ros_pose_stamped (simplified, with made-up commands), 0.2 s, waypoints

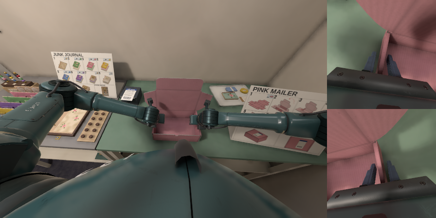R 486 -119 42, 49 6 -87, 12 -99 0, 30. L 456 118 42, 47 6 -88, 11 -99 -1, 30. Base. Head 9 50. Camera 106 12 577, 64 10 -76, 16 -99 0
right_pose: {position: {x: 0.4855, y: -0.1194, z: 0.0416}, orientation: {x: -0.966, y: -0.056, z: -0.253, w: 0.015}}
right_gripper: {position: 0.0303}
left_pose: {position: {x: 0.4563, y: 0.1179, z: 0.0418}, orientation: {x: -0.968, y: -0.053, z: -0.244, w: 0.020}}
left_gripper: {position: 0.0304}
base: {forward: 0.0000, left: 0.0000, turn_left: 0.000}
head: {pan: 0.159, tilt: 0.869}

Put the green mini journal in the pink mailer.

right_pose: {position: {x: 0.4789, y: -0.1215, z: 0.0797}, orientation: {x: -0.968, y: -0.060, z: -0.244, w: 0.016}}
left_pose: {position: {x: 0.4514, y: 0.1182, z: 0.0809}, orientation: {x: -0.970, y: -0.053, z: -0.235, w: 0.019}}
base: {forward: 0.0000, left: 0.0001, turn_left: 0.000}
